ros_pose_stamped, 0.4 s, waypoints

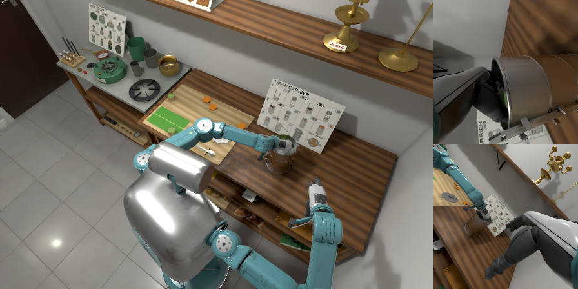R 381 -360 417, 23 13 -97, 84 48 26, 96, tips 15 -12 123, 21 106 124, 4 106 125. L 682 -77 166, 60 37 -71, -52 85 0, 34, tips 15 -13 124, 15 -80 125, 6 -44 72. Base. Camera -68 -402 1296, 37 42 -83, 70 -71 -5
right_pose: {position: {x: 0.3811, y: -0.3603, z: 0.4174}, orientation: {x: 0.496, y: 0.858, z: 0.113, w: 0.068}}
right_gripper: {position: 0.0960}
right_thumb: {thumb_x: 0.0150, thumb_y: -0.0120, thumb_z: 0.1231}
right_index: {index_x: 0.0212, index_y: 0.1056, index_z: 0.1243}
right_middle: {middle_x: 0.0041, middle_y: 0.1063, middle_z: 0.1253}
left_pose: {position: {x: 0.6815, y: -0.0774, z: 0.1657}, orientation: {x: -0.251, y: 0.890, z: 0.102, w: 0.367}}
left_gripper: {position: 0.0336}
left_thumb: {thumb_x: 0.0147, thumb_y: -0.0132, thumb_z: 0.1243}
left_index: {index_x: 0.0153, index_y: -0.0799, index_z: 0.1253}
left_middle: {middle_x: 0.0062, middle_y: -0.0438, middle_z: 0.0724}
base: {forward: 0.0000, left: 0.0000, turn_left: 0.000}

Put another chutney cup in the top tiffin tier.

left_pose: {position: {x: 0.6815, y: -0.0774, z: 0.1877}, orientation: {x: -0.251, y: 0.890, z: 0.102, w: 0.367}}
left_gripper: {position: 0.0335}
left_thumb: {thumb_x: 0.0149, thumb_y: -0.0127, thumb_z: 0.1243}
left_index: {index_x: 0.0153, index_y: -0.0803, index_z: 0.1253}
left_middle: {middle_x: 0.0062, middle_y: -0.0437, middle_z: 0.0740}
base: {forward: 0.0002, left: -0.0001, turn_left: 0.000}
